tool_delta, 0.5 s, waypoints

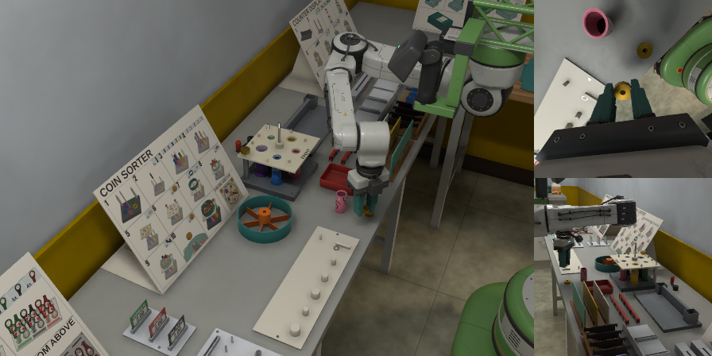R 244 1023 1164, -1 100 0, 91 0 40, 27. Base. Camera 1098, -1 62 78, 100 1 0

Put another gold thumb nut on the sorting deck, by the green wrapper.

R572520453500499459490 B500500500
